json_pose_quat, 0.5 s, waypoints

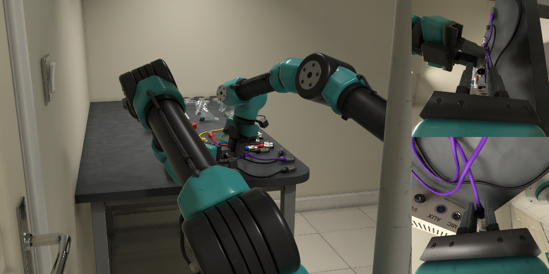R 849 -52 75, 12 22 -97, -78 -58 -23, 18. L 816 -1 74, 62 -78 -9, 0 12 -99, 30. Camera -555 403 535, 93 -24 -27, -25 -97 -2
{"right": {"position": [0.849, -0.052, 0.075], "rotation": [0.128, -0.889, 0.440, -0.005], "gripper": 0.018}, "left": {"position": [0.816, -0.001, 0.074], "rotation": [0.241, -0.218, 0.707, -0.628], "gripper": 0.030}}

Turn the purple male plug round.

{"right": {"gripper": 0.000}, "left": {"position": [0.827, -0.016, 0.070], "rotation": [0.241, -0.220, 0.708, -0.627]}}
